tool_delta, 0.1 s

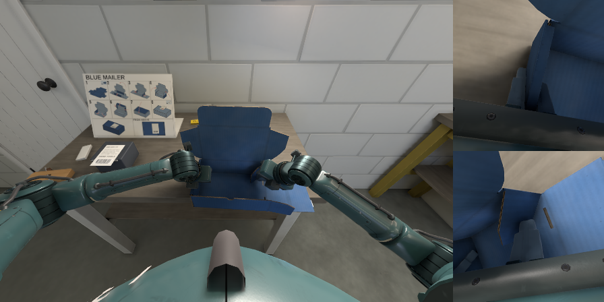R 123 472 365, -34 79 51, 83 50 -23, 0. L -103 489 372, 3 88 47, 100 -2 -4, 9. Base. Head 0 43. Camera 1350, 0 68 73, 100 0 0

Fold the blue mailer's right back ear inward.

R513486515499500500500 L493501511500500499498 B500500500 E500500
